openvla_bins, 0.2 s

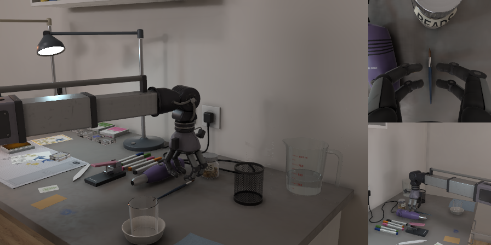R 3 168 1154, 1 97 25, 77 15 -62, 23, tips 19 -20 131, 18 19 131, -18 20 131, -18 -20 131. Camera 474, -1 -97 -25

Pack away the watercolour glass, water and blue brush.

128 144 132 128 128 128 46 128 128 128 128 128 128 128 128 128 128 128 128
